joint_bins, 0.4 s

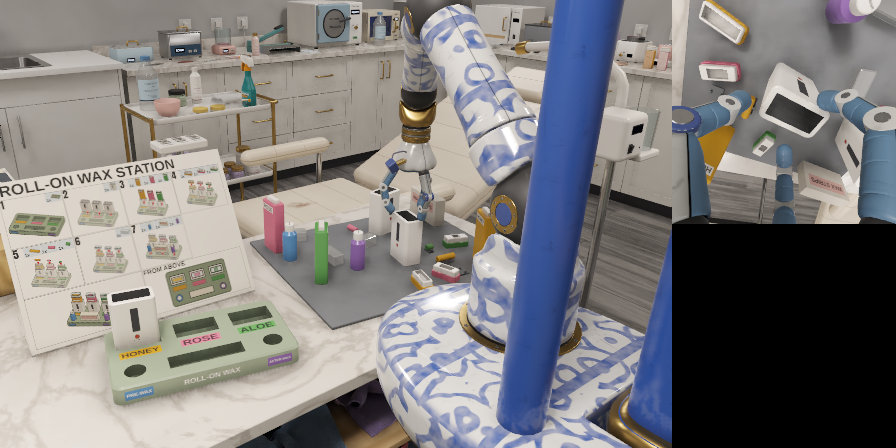R joints 10 45 -26 88 23 53 -30, 524 -239 138, -1 1 -100, 97 -23 -1, 68, tips 0 -42 147, 36 21 147, -36 21 147. Torso joints 583. Base. Camera -356 624 622, 73 -55 -39, -60 -80 1

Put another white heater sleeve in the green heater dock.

130 136 132 129 131 119 126 100 128 133 128 123 124 128 133 125 128 128 128 128 128
